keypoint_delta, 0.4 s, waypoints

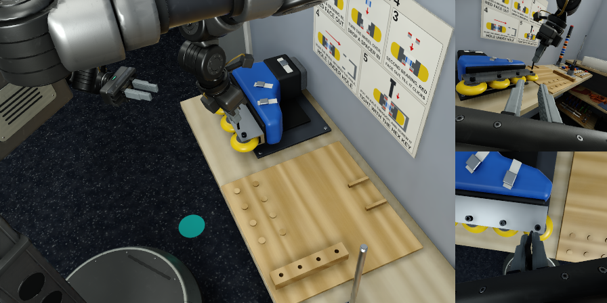R -77 723 754, 20 97 17, 65 0 -76, 5. L -297 722 875, 91 0 -40, -40 0 -91, 24. Camera 1605, -10 74 66, 99 13 0

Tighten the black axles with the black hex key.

R506500496504501497497501504 L500500500500500500500500500
